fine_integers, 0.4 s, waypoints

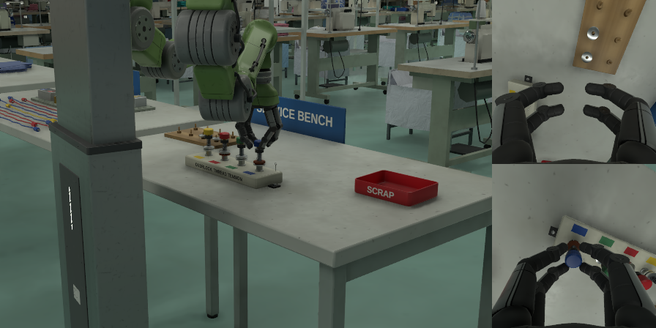R 314 40 923, 0 0 -100, -56 83 0, 16, tips 18 -16 147, 18 16 147, -18 16 147, -18 -16 147. L 397 395 975, 0 0 -100, 91 41 0, 28, tips 18 22 131, 18 -22 130, -18 -22 130, -18 22 130. Base. Camera -567 -1415 1313, 49 84 -25, 86 -50 0
31385,3974,92329,-9144,30040,6,1608,1846,-1614,14673,1842,1594,14701,-1842,1607,14675,-1842,-1627,14687,39683,39549,97468,-16990,-26421,38,2818,1842,2222,13070,1842,-2196,13049,-1842,-2196,13049,-1843,2196,13049,0,0,0

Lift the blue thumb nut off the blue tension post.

31446,3958,92372,5122,31007,-40,1621,1855,-1687,14706,1842,1582,14705,-1842,1562,14679,-1842,-1649,14691,39709,39539,97510,-16996,-26426,26,2849,1842,2207,13068,1842,-2242,13013,-1842,-2242,13014,-1842,2243,13013,-26,4,0
